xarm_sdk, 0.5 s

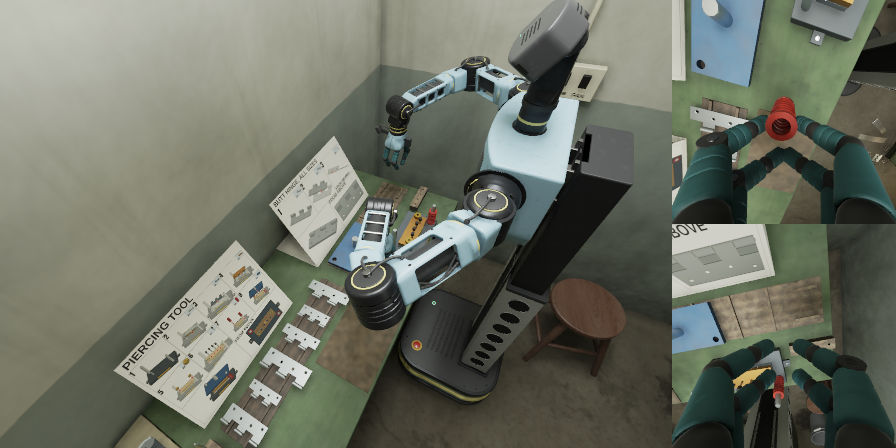R 421 -183 221, 0 0 -100, -19 -98 0, 18, tips 18 -17 131, 19 17 131, -19 17 131, -19 -16 131. L 309 217 171, 0 1 -100, -96 -27 0, 21, tips 18 16 130, 19 -21 131, -19 -5 126, -19 5 126. Base. Camera 84 742 1002, 37 -54 -75, -87 -49 -8
right.set_servo_cartesian([420.7, -182.6, 221.3, 179.8, 0.1, -11.1])
right.set_gripper_position(135)
right.move_thumb(18.5, -17.2, 130.7)
right.move_index(18.6, 16.8, 131.0)
right.move_middle(-18.6, 16.7, 131.0)
right.move_ring(-18.6, -16.4, 131.0)
left.set_servo_cartesian([309.4, 216.8, 171.3, -179.8, 0.7, -74.6])
left.set_gripper_position(160)
left.move_thumb(18.2, 16.4, 130.4)
left.move_index(18.6, -20.8, 130.9)
left.move_middle(-18.6, -4.9, 126.4)
left.move_ring(-18.6, 5.2, 126.3)
base.move(0.0, 0.0, 0.0)

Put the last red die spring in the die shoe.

right.set_servo_cartesian([420.6, -183.2, 221.2, 179.9, 0.1, -11.1])
right.move_thumb(18.5, -16.8, 130.6)
right.move_index(18.6, 16.5, 130.9)
right.move_middle(-18.6, 17.0, 131.1)
right.move_ring(-18.6, -16.7, 131.1)
left.set_servo_cartesian([317.0, 83.2, 196.9, -179.6, 0.1, -84.5])
left.set_gripper_position(45)
left.move_thumb(18.2, -4.6, 121.4)
left.move_index(18.6, 15.2, 111.9)
left.move_middle(-18.6, 14.1, 114.5)
left.move_ring(-18.6, -13.8, 114.3)
base.move(-0.2, -0.2, 0.0)
